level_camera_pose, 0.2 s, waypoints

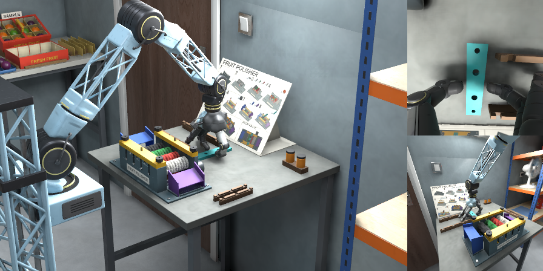R 31 1095 2350, 0 100 0, -59 0 81, 45, tips 0 -36 158, 30 123 158, 0 33 160, -30 123 158. Base. Camera 1104, 0 40 92, 100 0 0
R508774837500600500441500581045t500500500i500500500m500500500r500500500 B500500500

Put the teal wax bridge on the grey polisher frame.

R508775838500600500441500581045i500502499r500501499
